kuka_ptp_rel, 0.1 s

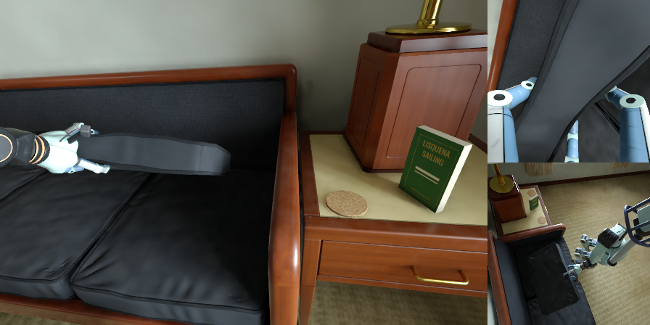R joints -69 42 133 -152 61 -12, 209 475 677, 56 61 -56, -38 -41 -83, 86, tips 0 -56 147, 35 31 146, -39 32 145. Torso joints 92. Camera 228 -232 966, 46 72 -52, 81 -58 -8

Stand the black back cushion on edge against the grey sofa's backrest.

PTP_REL {A1 2.18, A2 -2.15, A3 -0.64, A4 -0.66, A5 -3.49, A6 -1.25}
GRIP(71.0)
